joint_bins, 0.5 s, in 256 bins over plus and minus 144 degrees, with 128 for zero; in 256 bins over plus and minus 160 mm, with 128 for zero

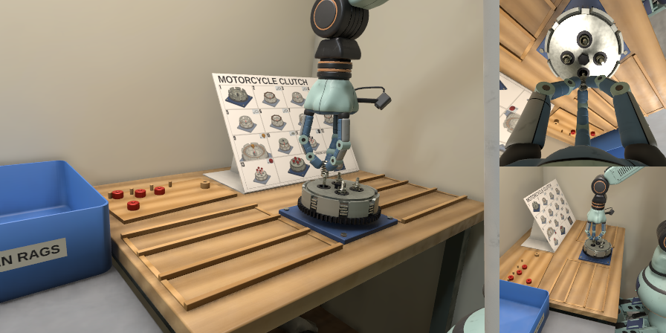R joints -9 -8 128 -2 49 -105, 301 45 112, 0 0 -100, -42 91 0, 11, tips 0 -12 147, 12 7 147, -12 7 146. Torso joints 166. Base. Camera -197 486 258, 85 -47 -24, -48 -88 4

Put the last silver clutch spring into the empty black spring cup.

128 131 130 128 124 128 0 128 128 128 128 128 128 128 128 128 128 128 128 128
